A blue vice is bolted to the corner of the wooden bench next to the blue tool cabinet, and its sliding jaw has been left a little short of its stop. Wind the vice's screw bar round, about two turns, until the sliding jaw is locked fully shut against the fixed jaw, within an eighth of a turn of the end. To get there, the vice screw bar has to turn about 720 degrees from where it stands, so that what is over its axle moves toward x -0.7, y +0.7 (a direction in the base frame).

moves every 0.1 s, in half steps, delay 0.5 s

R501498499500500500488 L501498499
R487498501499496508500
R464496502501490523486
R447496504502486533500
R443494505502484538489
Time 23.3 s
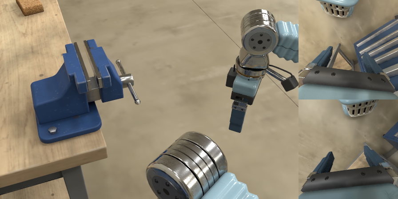C542 R552653400500600500456500410094e626622385 L507643309500600500456500410094e560623264

R442492503500484540500
R443488502500482540488
R442484501502482538500
R445480501502484538488
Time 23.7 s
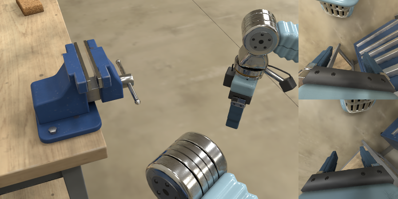C542 R548653401491600500460497409071e626622385 L507643309500600500456500410094e560623264

R448476498500484540500
R448474495500484540489
R451470493500482540500
R454468493502482538488
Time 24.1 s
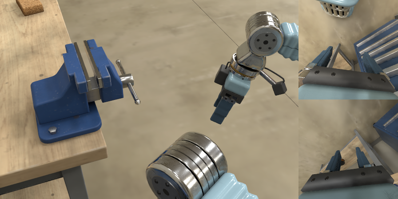C542 R537652401467594499472489405047e629622386 L507643309500600500456500410094e560623264

R458464492502484541500
R460462490502484541488
R464458489500484540500
R467456489502482538500
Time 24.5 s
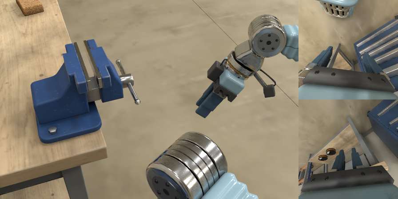C542 R525647401443582494488484402024e633622387 L507643309500600500456500410094e560623264

R471454488502484538500
R475454487502484538500
R478452484500484540500
R481452485500482540500
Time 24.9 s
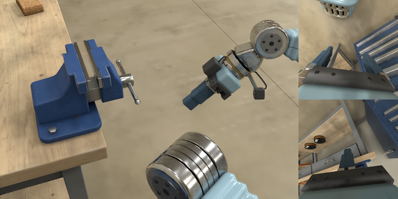C542 R517641399425565487503484401000e636622388 L507643309500600500456500410094e560623264

R487450485501484537500
R491448484501484537500
R495446483502484538500
R500448482502482538500
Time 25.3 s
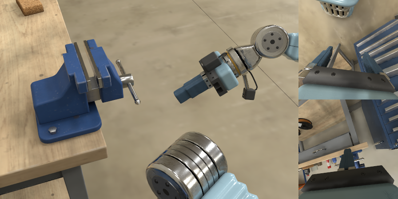C542 R511633397413544479518488402000e638623388 L507643309500600500456500410094e560623264

R501458486501486531500
R502474490
R502490496
hold
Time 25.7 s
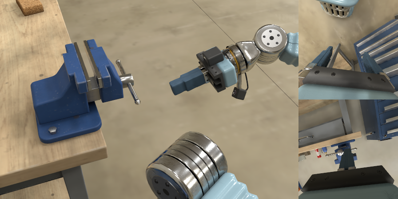C542 R509623394408522469531495405000e638623389 L507643309500600500456500410094e560623264

hold
hold
hold
R503496497
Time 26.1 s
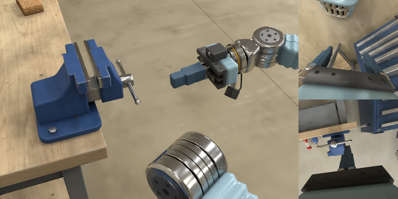C542 R509618392407510463537500407000e638623389 L507643309500600500456500410094e560623264

R503494497
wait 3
R483494496
R464490492
R447488488500498500500
R441486488
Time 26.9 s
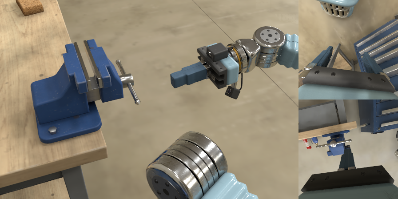C542 R509618392407510463537500407000e639623389 L507643309500600500456500410094e560623264

R438486488
R434486486
R442492482500498500500
R452502479
R471514480501498499500
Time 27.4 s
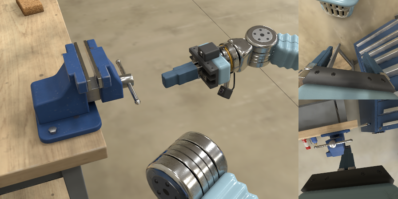C542 R501617391408510463538500407000e629623388 L507643309500600500456500410094e560623264

R487522482 L503496500
R497532487502500496500
R501544492502500493500
R498562504503500492500
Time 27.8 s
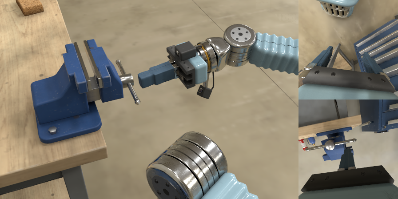C542 R489615388408511462539500408000e617624387 L507643309500600500456500410094e560623264

R495572515503502492500
R488574537505506490500
R479568558504508489500e469510504
R473544578503510492500
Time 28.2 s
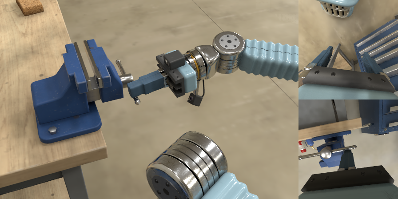C542 R486620386409512461539500408000e616624387 L507643309500600500456500410094e560623264

R468520587502512496500
R469486589501514501500
R469462589500516506500
R476438575498514507500
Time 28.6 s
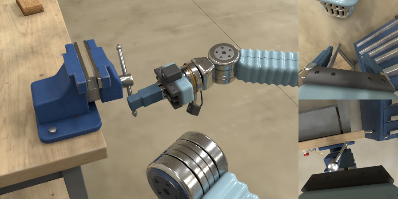C542 R484632390408518464537500407000e614625388 L507643309500600500456500410094e560623264

R486416547495508510500
R498400513495504512500 L503496497
R506400489496500514500
R517410459496496514500
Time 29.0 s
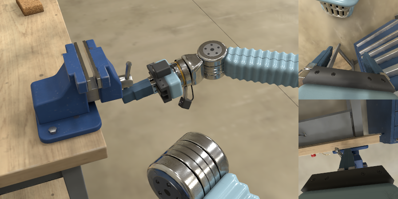C542 R479634403407519469532501405000e606628390 L508643309500600500456500410094e560623264

R525426435496492511500
R531454417497488505500
R533482410499486501500
R531514411500486497500
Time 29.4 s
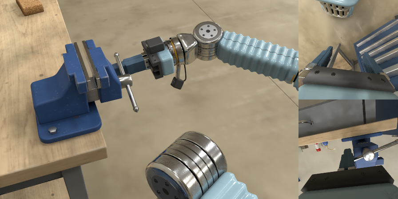C542 R476623411405514473527500404000e602630391 L507643309500600500456500410094e560623264

R531538414502486496500
R526564429503488492500
R514586456504492489500
R502596487504496486500 L500498500
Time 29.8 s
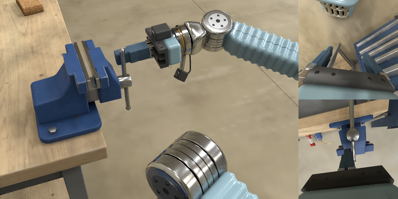C542 R480610400405508469532500405000e607627387 L507643309500600500456500410094e560623264

R493596514504500486500e487504501
R482586543504506486500
R475570565504508489500
R469538583503512495500
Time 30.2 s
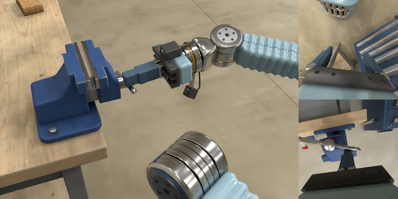C542 R484615388408510463537501407000e614624386 L507643309500600500456500410094e560623263

R469514592503512497500
R469480589501514501500
R470456587498514504500
R477434571497512508500 L501498501
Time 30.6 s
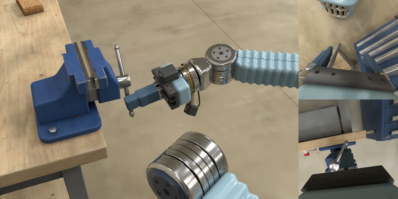C542 R483633390408518464536500407000e612625387 L507643309500600500456500410094e560623264

R488414537495506510500
R500402503495504512500
R508400479496500514500
R519416449495494512500
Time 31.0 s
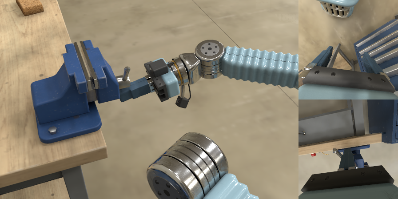C542 R477633404407519470531501405000e604629390 L507643309500600500456500410094e560623264

R526436429495490510500
R531468414497488505500
R533494410500488500500
R531518417500488497500
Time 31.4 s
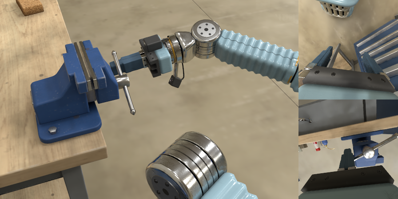C542 R475619410405513473527500404000e600631390 L507643309500600500456500410094e560623264

R527530425502488496500 L501496499
R517542450502492493500
R509542468502494493500
R505532482
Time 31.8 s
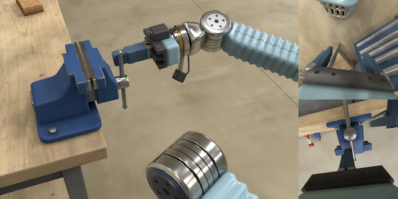C542 R479609398406507468532500405000e607627387 L507643309500600500456500410094e560623263

R504522489 L501498499
R502512496500498497500
R501504499
hold
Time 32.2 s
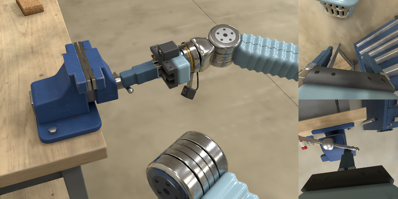C542 R483615386408510463538500407000e613625386 L507643309500600500456500410094e560623264

R500504500501500499500
hold
R503498500
R507486502
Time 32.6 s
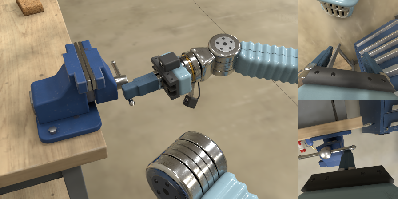C542 R483618384409511461539500408000e613624386 L507643309500600500456500410094e560623264

R522476507
R544472517
R568476525500500500538
R586482531
R593486533500500500540
R592490531500500500540
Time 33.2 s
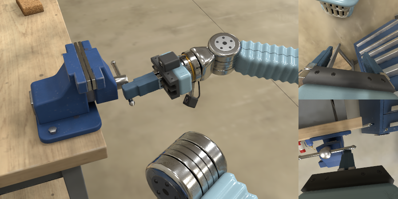C542 R484618384409512461539500408000e613624386 L507643309500600500456500410094e560623264

R579492526500500500540
R560496519501500499540
R536498511501500499532
R517498504
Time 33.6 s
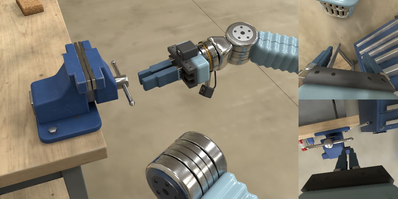C542 R497614389409512461539500408026e628623388 L507643309500600500456500410094e560623264

hold
hold
hold
hold
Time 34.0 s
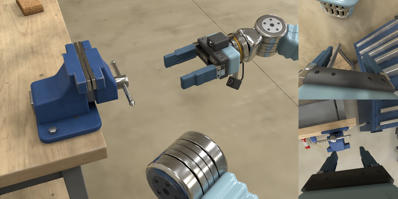C542 R510613394408511462539500408077e637623389 L507643309500600500456500410094e560623264

hold
hold
hold
hold
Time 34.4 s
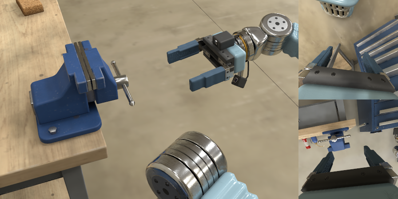C542 R512613394408512462539500408094e639623389 L507643309500600500456500410094e560623264

hold
hold
hold
hold
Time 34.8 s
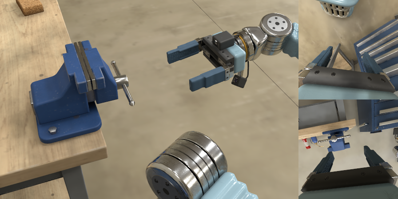C542 R512613394408512462539500408094e639623389 L507643309500600500456500410094e560623264

hold
hold
hold
hold
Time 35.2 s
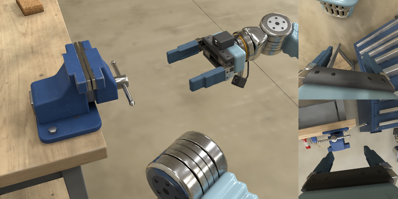C542 R512613394408512462539500408094e639623389 L507643309500600500456500410094e560623264

done
